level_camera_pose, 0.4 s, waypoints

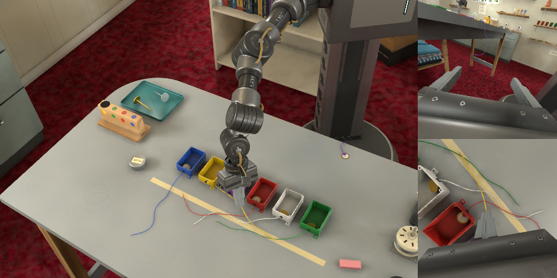R -8 1178 825, 2 96 -28, -87 -13 -48, 0. L 674 1318 1088, -99 13 7, 7 3 100, 110. Camera 2062, -6 73 68, 100 8 0
R498794456502596472413487452000 L669829522401513507507503600110

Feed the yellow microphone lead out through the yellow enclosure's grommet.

R488784456489592462403483486000
